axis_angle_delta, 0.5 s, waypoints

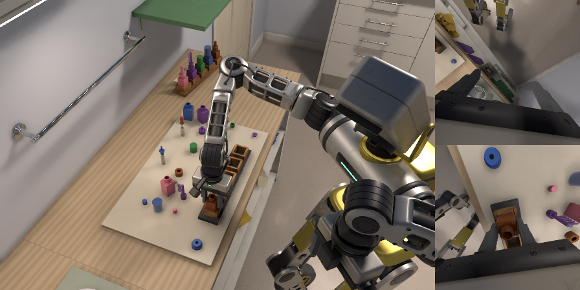R 391 -222 879, 0 0 -100, 74 -67 0, 40. L 329 234 1204, 0 0 -100, 0 100 0, 110. Base. Camera 640 445 1837, -26 -66 -70, -94 35 1

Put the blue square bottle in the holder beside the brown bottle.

right position: 0.0 0.0 1.4; rotation: -0.59 -0.34 0.73 0.1; gripper: 4.9
left position: 0.0 0.0 0.0
base: 0.0 0.0 0.0
